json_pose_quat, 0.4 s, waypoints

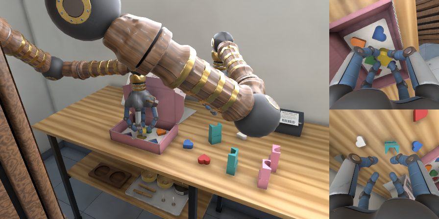R 650 -337 945, 0 0 -100, 0 100 0, 55, tips 0 -38 179, 37 0 179, 0 37 179, -37 0 179. L 474 -46 865, -12 -5 -99, -89 -43 13, 33, tips 0 26 177, 30 0 178, 0 -27 178, -29 0 179. Base. Camera -242 -589 1425, 76 44 -47, 48 -87 -4
{"right": {"position": [0.650, -0.337, 0.945], "rotation": [0.001, 0.000, -1.000, -0.001], "gripper": 0.055, "thumb": [0.000, -0.038, 0.179], "index": [0.037, 0.000, 0.179], "middle": [0.000, 0.037, 0.179], "ring": [-0.037, 0.000, 0.179]}, "left": {"position": [0.474, -0.046, 0.865], "rotation": [0.052, 0.845, -0.531, -0.039], "gripper": 0.033, "thumb": [0.000, 0.026, 0.177], "index": [0.030, 0.000, 0.178], "middle": [0.000, -0.027, 0.178], "ring": [-0.029, 0.000, 0.179]}, "base": [0.000, 0.000, 0.000]}

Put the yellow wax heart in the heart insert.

{"right": {"position": [0.651, -0.336, 0.945], "rotation": [0.001, 0.000, -1.000, 0.000], "gripper": 0.056, "thumb": [0.000, -0.037, 0.178], "index": [0.038, 0.000, 0.179], "middle": [0.000, 0.038, 0.179], "ring": [-0.038, 0.000, 0.179]}, "left": {"position": [0.474, -0.046, 0.841], "rotation": [0.054, 0.844, -0.532, -0.032], "gripper": 0.018, "thumb": [0.000, 0.018, 0.174], "index": [0.016, 0.000, 0.173], "middle": [-0.002, -0.014, 0.172], "ring": [-0.012, -0.003, 0.171]}}
